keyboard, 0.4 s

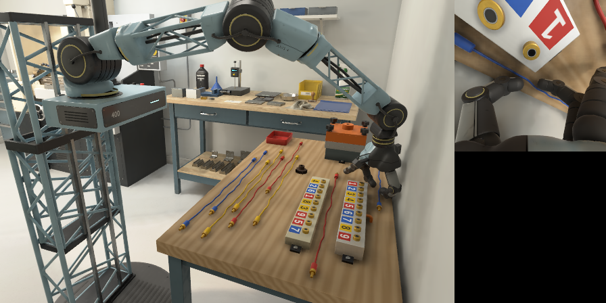R 494 463 896, 16 97 18, -29 -12 95, 24, tips 0 -24 157, 30 123 159, 0 23 160, -30 123 159. Base. Camera 1350, 0 35 94, 100 0 0

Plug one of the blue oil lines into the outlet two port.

> f7 z4 thumb 0 -1 0
